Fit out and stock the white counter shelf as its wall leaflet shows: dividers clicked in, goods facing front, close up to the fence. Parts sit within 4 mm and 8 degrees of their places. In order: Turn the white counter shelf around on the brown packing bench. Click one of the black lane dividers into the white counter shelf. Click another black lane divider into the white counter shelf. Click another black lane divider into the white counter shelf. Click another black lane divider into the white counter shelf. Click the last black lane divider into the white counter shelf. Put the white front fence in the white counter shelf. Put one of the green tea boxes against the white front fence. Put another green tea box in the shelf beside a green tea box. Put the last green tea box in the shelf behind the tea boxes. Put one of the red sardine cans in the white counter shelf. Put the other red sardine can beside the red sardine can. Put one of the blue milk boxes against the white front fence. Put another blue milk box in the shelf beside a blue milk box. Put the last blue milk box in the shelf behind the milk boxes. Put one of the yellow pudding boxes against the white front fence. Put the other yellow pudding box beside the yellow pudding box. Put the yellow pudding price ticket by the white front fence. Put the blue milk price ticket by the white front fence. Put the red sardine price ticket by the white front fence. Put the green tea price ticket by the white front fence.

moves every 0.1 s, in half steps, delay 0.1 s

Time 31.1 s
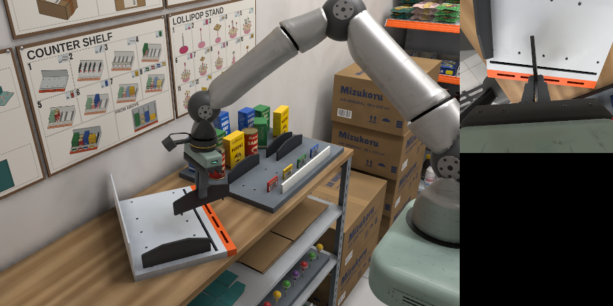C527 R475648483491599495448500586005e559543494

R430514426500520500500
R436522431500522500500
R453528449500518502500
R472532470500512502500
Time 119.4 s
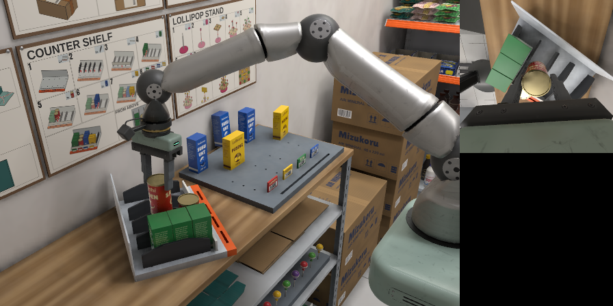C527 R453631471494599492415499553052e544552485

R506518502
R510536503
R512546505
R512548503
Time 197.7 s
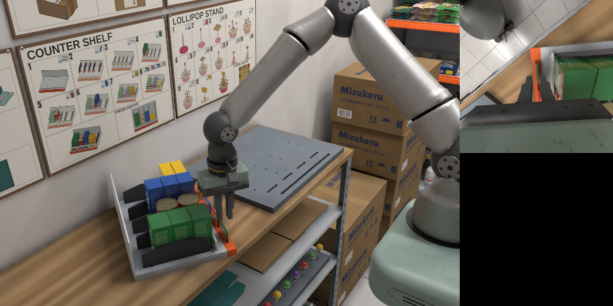C527 R491653467500600500406499465014e561539492

R535416514
R553430521
R571448526
R581468528
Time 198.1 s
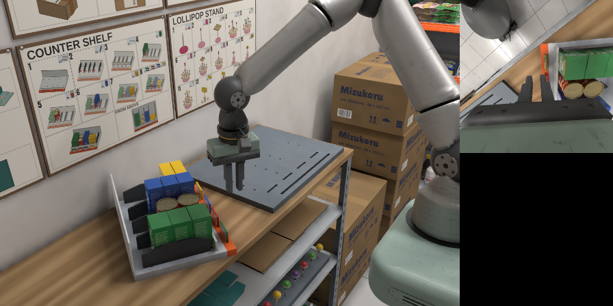C527 R500633470499600500406499465014e576528489

R585486531
R573496528
R553500521
R531500512
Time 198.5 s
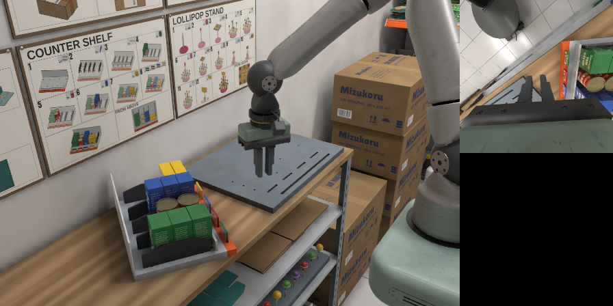C527 R515628476499600500406499465014e593520485

R514500505
hold
hold
R500500500500500500540
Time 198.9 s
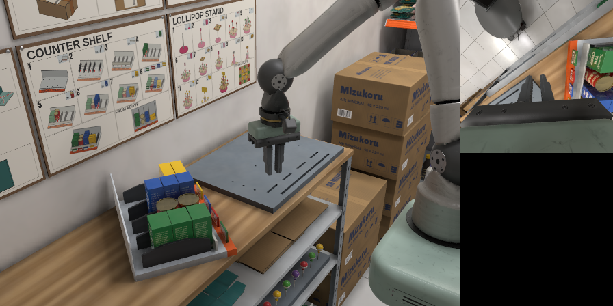C527 R521628478499600500406499465014e596519483

R500500500500500500540
R500500500500500500540
R500500500500500500540
R500500500500500500540
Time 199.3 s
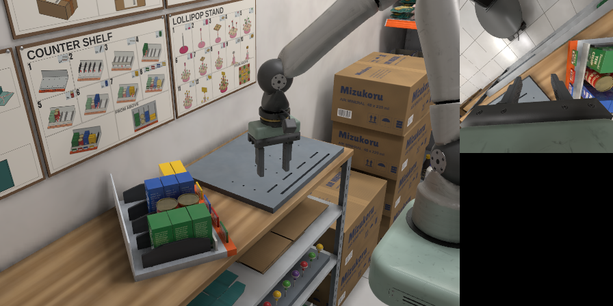C527 R521628478500600500406499465055e596519483

R500500500500500500526
hold
hold
hold
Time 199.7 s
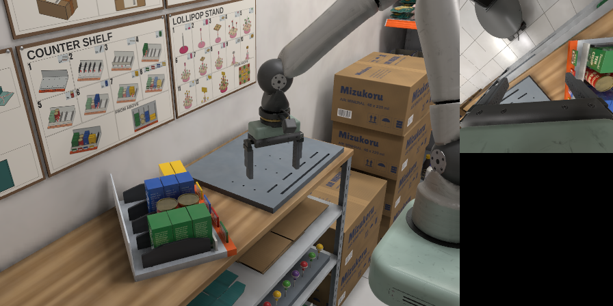C527 R521628478500600500406499465110e596519483

hold
hold
hold
hold
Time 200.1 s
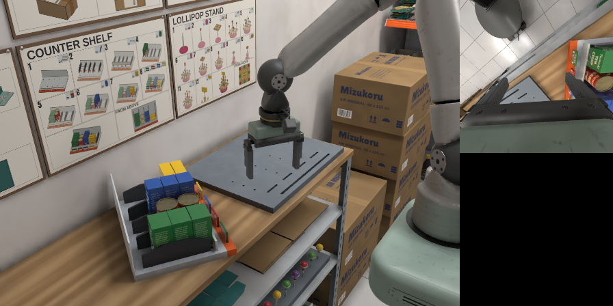C527 R521628478500600500406499465110e596519483

hold
hold
hold
hold
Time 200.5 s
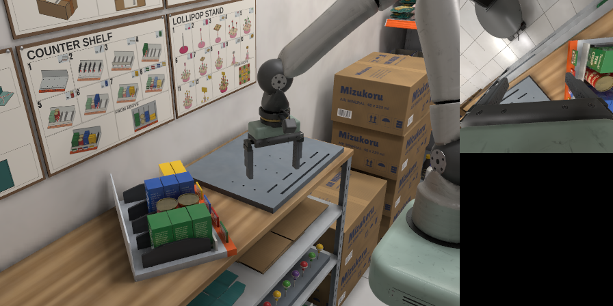C527 R521628478500600500406499465110e596519483

done
